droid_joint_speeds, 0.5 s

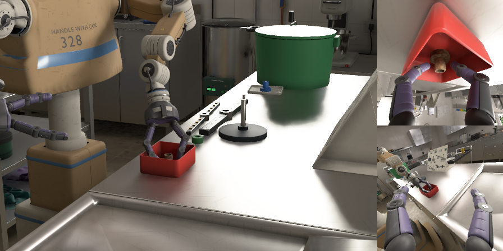R joints -4 69 25 70 -81 54 128, 371 -463 223, 56 82 -14, 75 -57 -34, 126, tips 0 -74 146, 0 74 147. L joints 88 -13 -112 73 -44 -19 41, 443 -115 34, 40 -37 -84, 68 73 0, 42, tips 0 30 146, 0 -29 146. Torso joints 577. Base. Camera 1250 -1435 585, -47 83 -29, 87 49 0

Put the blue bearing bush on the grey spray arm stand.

[0.00, 0.00, 0.00, 0.00, 0.00, 0.00, 0.00, 0.00, 0.000, 0.000, 0.000, 0.000, 0.000, 0.000, 0.12, 0.03, 0.11, 0.10, -0.13, 0.03, 0.07, 0.65, 0.000, -0.003, 0.000, 0.000, 0.000, 0.000, 0.000, 0.000, 0.000, 0.000]
